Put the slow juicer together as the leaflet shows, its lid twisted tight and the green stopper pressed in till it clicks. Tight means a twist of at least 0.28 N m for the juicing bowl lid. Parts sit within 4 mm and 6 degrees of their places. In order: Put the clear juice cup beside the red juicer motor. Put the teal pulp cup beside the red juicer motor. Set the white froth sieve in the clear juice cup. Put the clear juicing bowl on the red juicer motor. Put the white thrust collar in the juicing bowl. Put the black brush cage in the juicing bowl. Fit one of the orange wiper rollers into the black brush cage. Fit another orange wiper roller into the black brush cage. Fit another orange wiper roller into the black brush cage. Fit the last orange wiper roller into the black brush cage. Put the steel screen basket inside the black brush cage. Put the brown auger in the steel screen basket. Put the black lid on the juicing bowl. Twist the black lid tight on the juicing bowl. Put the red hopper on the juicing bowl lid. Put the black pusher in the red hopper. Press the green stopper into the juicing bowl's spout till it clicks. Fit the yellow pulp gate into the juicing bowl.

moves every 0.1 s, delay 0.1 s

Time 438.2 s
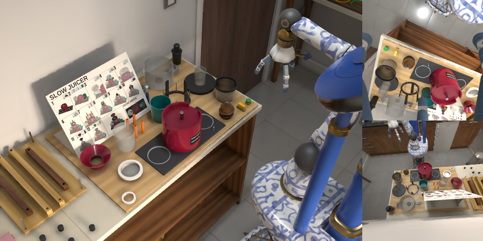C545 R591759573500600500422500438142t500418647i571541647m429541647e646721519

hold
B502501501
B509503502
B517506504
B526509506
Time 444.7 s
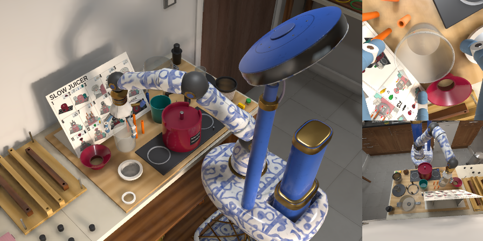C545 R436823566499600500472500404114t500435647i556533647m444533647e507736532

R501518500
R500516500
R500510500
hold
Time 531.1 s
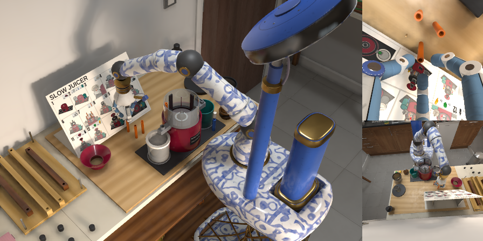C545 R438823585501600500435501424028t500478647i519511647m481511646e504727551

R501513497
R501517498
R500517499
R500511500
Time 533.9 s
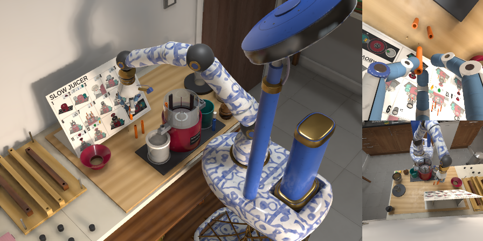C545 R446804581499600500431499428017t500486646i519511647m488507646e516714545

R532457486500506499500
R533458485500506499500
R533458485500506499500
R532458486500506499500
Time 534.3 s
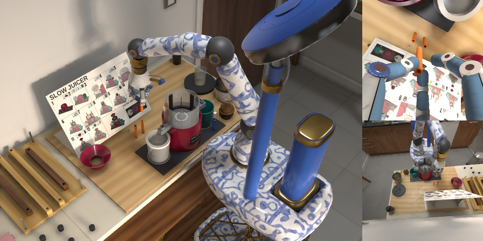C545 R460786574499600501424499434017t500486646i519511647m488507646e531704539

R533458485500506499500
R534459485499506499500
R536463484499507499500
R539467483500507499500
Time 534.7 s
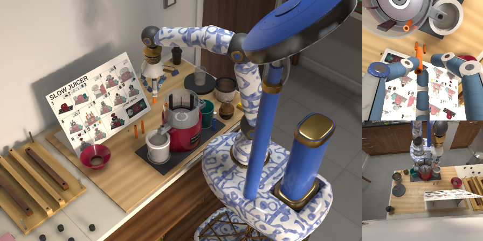C545 R474769568499600500419499442017t500486646i519511647m488507646e549698534

R541475482500506499500
R541483481500505499500
R538496483499505499500
R533508485499504499500
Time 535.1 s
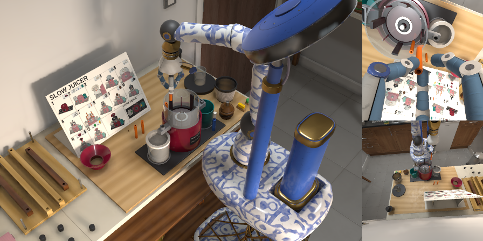C545 R491762560498600501414499449017t500486646i519511647m488507646e567696529

R522523490500503499500
R512533495
R504533498
R501525500
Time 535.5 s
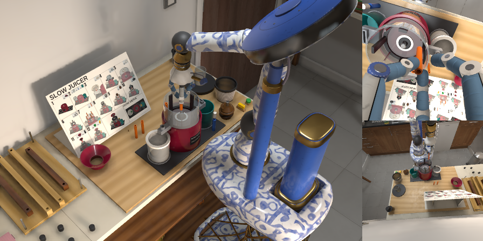C545 R497774557499600501413500451017t500486646i519511647m488507646e572697528

R501513500
R501504500
R500500500
hold
R499500500
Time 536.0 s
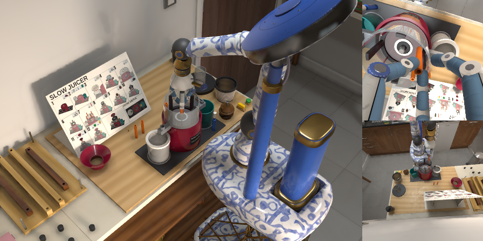C545 R497777557499600501413500451017t500486646i519511647m488507646e571696528

R500503498499500500500
R500507497498500500500
R501510498
R501511499
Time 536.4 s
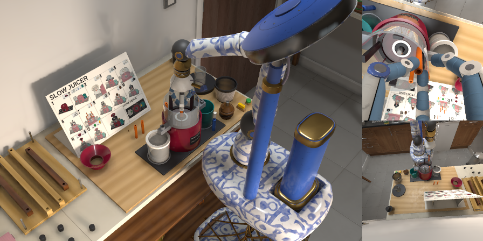C545 R497780556499600499413499451017t500486646i519511647m488507646e571696528

R500512500
R500511500
R500507500
hold
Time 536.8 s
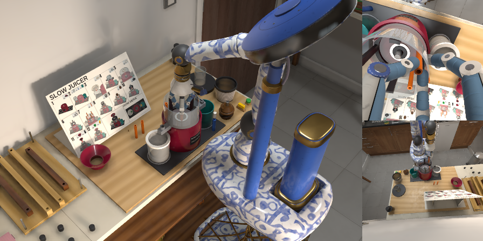C545 R497784556500600499413499451017t500486646i519511647m488507646e570696528

hold
hold
R499508501
R499516501
R500520501
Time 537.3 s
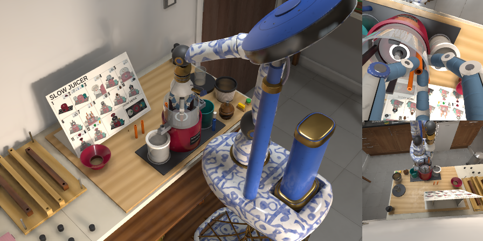C545 R497786556499600499413499451017t500486646i519511647m488507646e568696529

R500519501
R500515501
R499510501
R500505500
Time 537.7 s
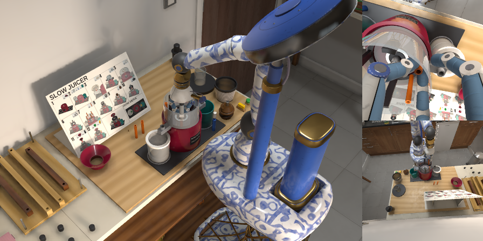C545 R497794556500600499413499451017t500486646i519511647m488507646e565696530

hold
hold
hold
Rt500494500m496502500
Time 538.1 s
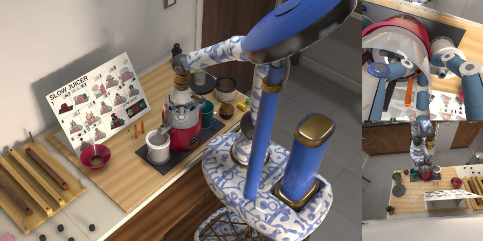C545 R497794556499600499413499451017t500486646i519511647m488507646e565696530

Rt500496499
Rt500495499
Rt500498500
Rt500499501
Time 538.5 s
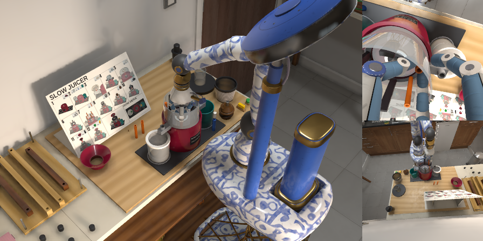C545 R497794556499600499413499451023t500481645i519511647m485509646e565696530

hold
Rt500501501
Rm501500500
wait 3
R500486500
R500475500t500499500
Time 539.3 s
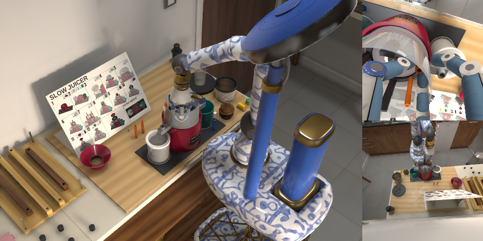C545 R497792556499600499413499451022t500482646i519511647m486509646e566696529

R501481500
R500493500
hold
R500500500
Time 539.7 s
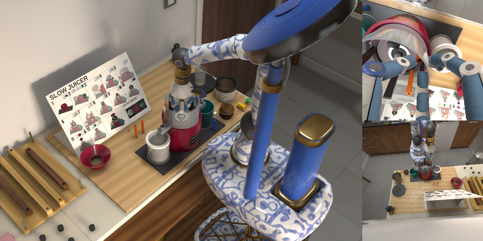C545 R497787556499600499413499451023t500481646i519511647m486509646e568696529

R501499500499501500500t500497500m495502500
R499491501
R495483503500502500500
R485484507500506500500
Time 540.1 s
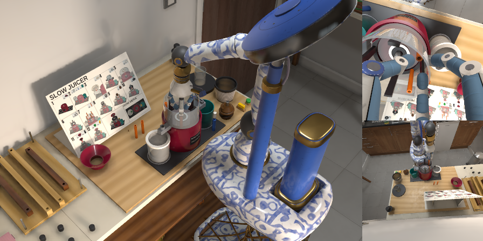C545 R496784557499600498412499452028t500478647i519511647m481510646e568696529

R475490511500511500500
R464499515500515500500
R458504518500518500500
R456508520500519500500
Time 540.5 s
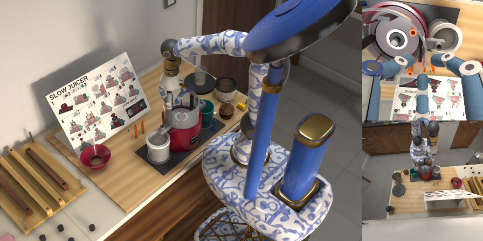C545 R483782563500600498404499471028t500478647i519511647m481511646e554697532

R455510520501520500500
R458517518501520500500
R462525516501520501500e457515507
R468534514500520501500
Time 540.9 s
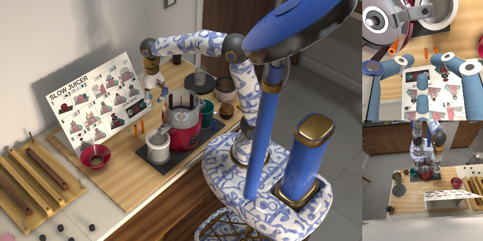C545 R465789571500600499400500500028t500478647i519511647m481511646e535702538

R473539511500520501500
R477543511501520501500
R479545510501520501500
R479545509501520501500
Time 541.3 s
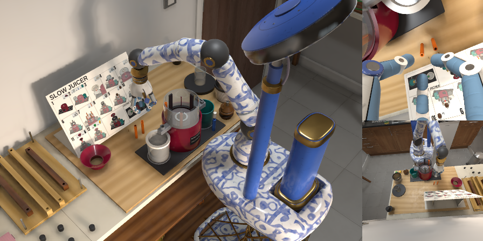C545 R455806576500600499404500528028t500478647i519511647m481511646e520710541

R479544509501519501500
R483536507500516501500
R488526506500512501500
R494514503
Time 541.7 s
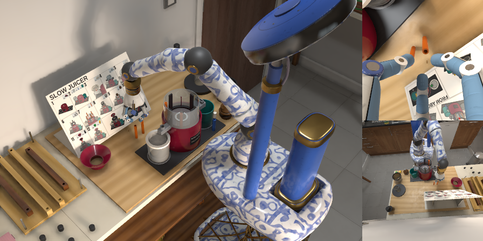C545 R448822579500600499413500550028t500478647i519511647m481511646e509719543

R498505501501502501500
hold
hold
R501506499
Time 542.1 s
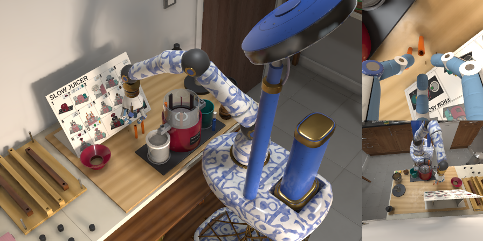C545 R447823579499600500414499551028t500478647i519511647m481511646e508720543

R502513498500499499500
R501518498
R500517499
R500511500
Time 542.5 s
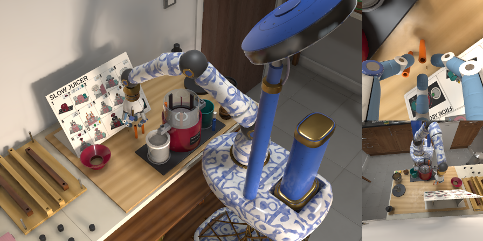C545 R447829579500600500414500551028t500478647i519511647m481511646e506722544

hold
hold
hold
Rt500505501i496498500
hold
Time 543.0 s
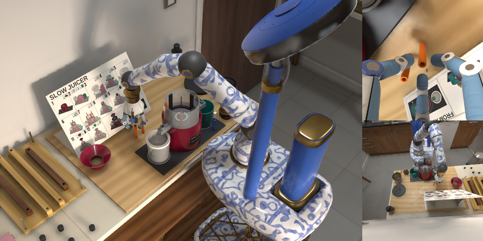C545 R447830579500600500414500551027t500479647i519511647m481511646e505722544

Rt500506500
Rt500505499i496498500
Ri496498500
hold
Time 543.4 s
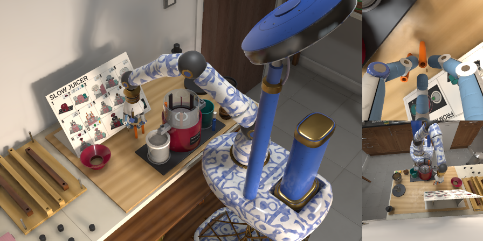C545 R447830579500600500414500551019t500485647i514508647m481511646e505722544

hold
Rt500502500i497498499
Rt500503500i496497499
Ri495496499
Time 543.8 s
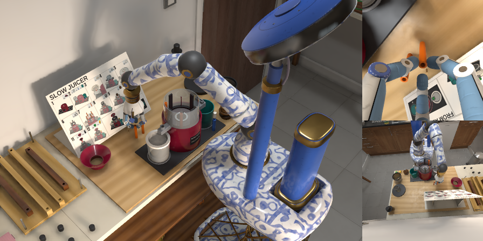C545 R447830579500600500414500551017t500486647i512508647m481511646e505722544

Rt500504499
Ri496495498
R501499500t500504497i497495497
R501491500
R500481500
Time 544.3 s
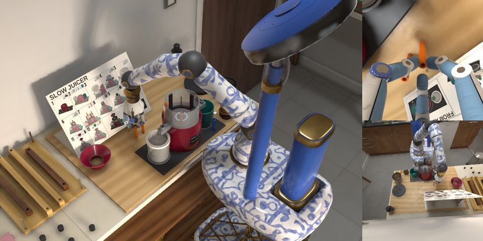C545 R447829579500600500414500551017t500487646i511507647m481511646e506722544

R502468501
R505459502
R510454503
R516452503
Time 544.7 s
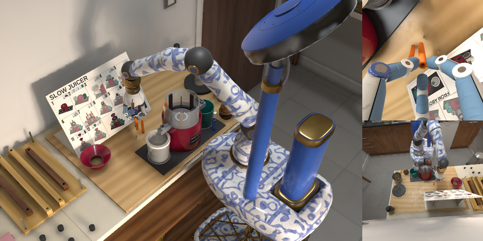C545 R450813579500600500414500551017t500487646i512507647m481511646e513715542

R522453505
R526453506
R527454507
R527454507
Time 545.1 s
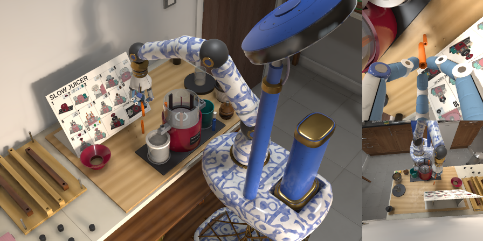C545 R460793581499600500414499551017t500487646i512507647m481511646e526706540

R527454507
R528455507
R532458508
R535462509
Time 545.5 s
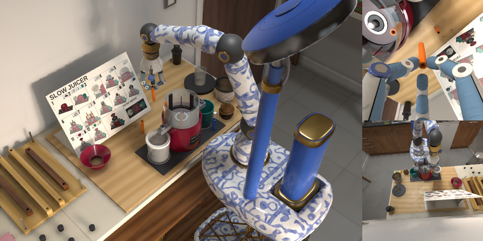C545 R472775584499600500414499551017t500487646i512507647m481511646e539701538

R539469510
R542476510
R541488510
R537500509
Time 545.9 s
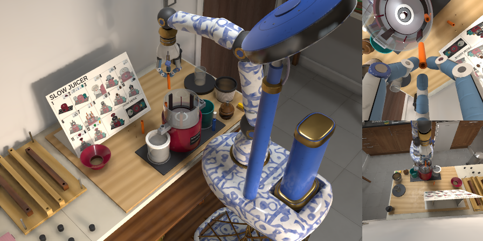C545 R489765588499600500414499551017t500487646i512507647m481511646e552698536

R528515507
R518527505
R508529503
R502524501
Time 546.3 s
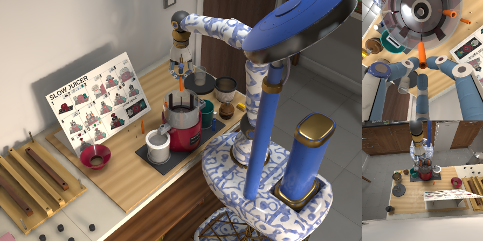C545 R497774590500600500414500551017t500487646i512507647m481511646e556697535

R501513500
R500504500
R500500500
hold
R500500500
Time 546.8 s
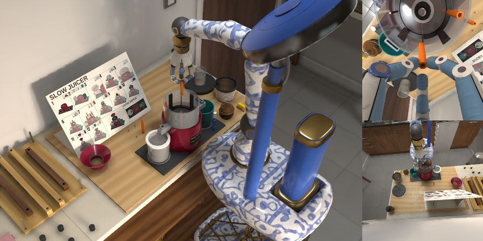C545 R498777590500600500414500551017t500487646i512507647m481511646e555697535

R500503503500500502500
R500506505500500504500
R501509504
R501511501
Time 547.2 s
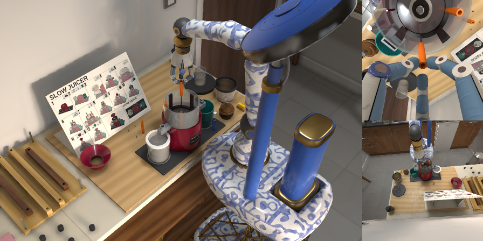C545 R498780591497600500414497551017t500487646i512507647m481511646e556697536

R500511500
R500510500500500501500
R500507500
hold
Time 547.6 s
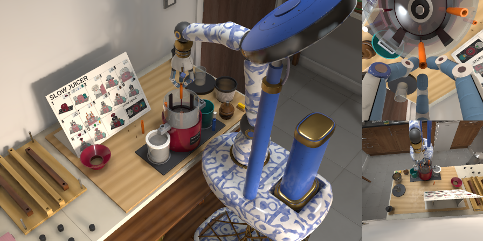C545 R498784591496600500414496551017t500487646i512507647m481511646e555697536

R500500500
hold
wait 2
R500508500
R501517499
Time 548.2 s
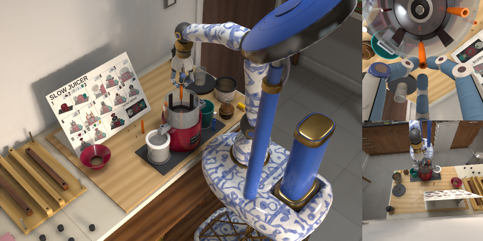C545 R498784591496600500414496551017t500487646i512507647m481511646e555697536

R501521499
R501520499
R501515499
R501510500
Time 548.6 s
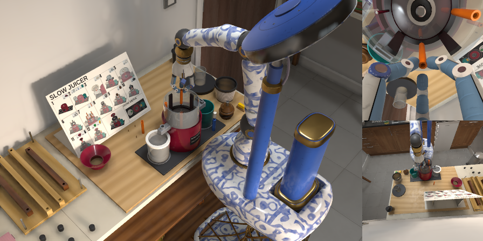C545 R498792591496600500414497551017t500487646i512507647m481511646e552698537

R500505500
hold
hold
hold
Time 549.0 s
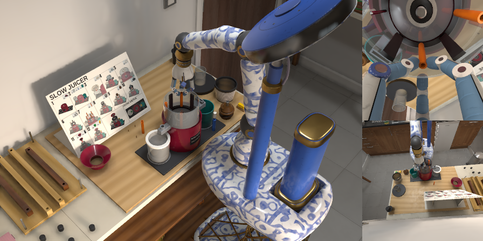C545 R498794591496600500414496551017t500487646i512507647m481511646e552698537

Rt500494500i503502500
Rt500496499i504502500
Rt500495499
Rt500497500i502501500
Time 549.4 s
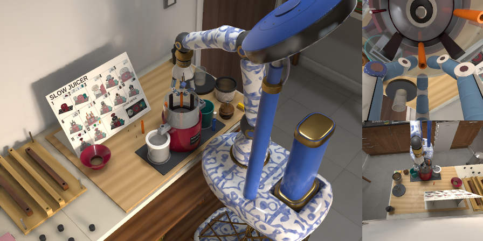C545 R498794591496600500414496551022t500482645i515509647m481511646e552698537

Rt500499501
Ri499500500
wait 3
R500486500
R500475500
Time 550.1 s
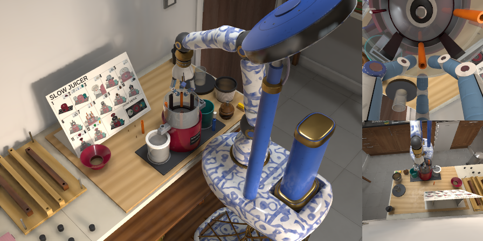C545 R498794591496600500414497551023t500481646i514509647m481511646e553698537

R501480500
R500493500
hold
R500500500i501500500
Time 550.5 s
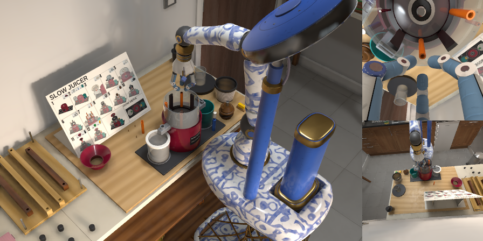C545 R498787591496600500414496551023t500481646i514509647m481511646e554697536

R500498500t500497501i505502500
R499490500
R496482500t500497500
R486481498
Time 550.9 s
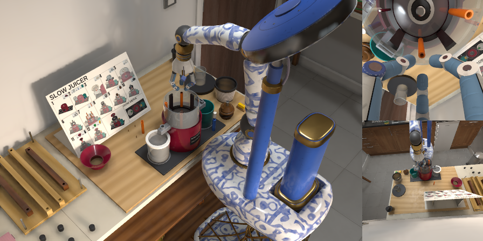C545 R498785591496600500414496551027t500479647i518510647m481511646e555697536

R475486497499500499500
R464496495
R457507495500500499500e465507505
R453515494
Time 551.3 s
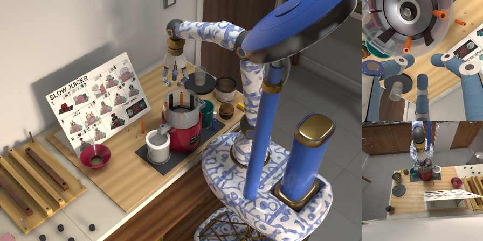C545 R486780589497600499414498551028t500478646i519511647m481511646e545699538

R450521493
R455530495500500500500
R462540496
R472548497500500500500
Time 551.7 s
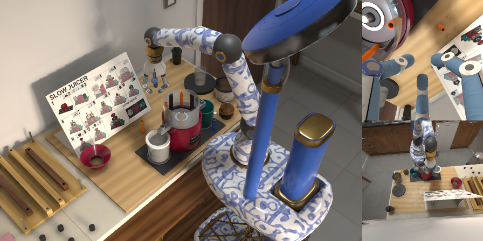C545 R467791588499600499414499551028t500478646i519511647m481511646e528706541

R479552497500500500500
R483553498
R484552498500501500500
R488542499
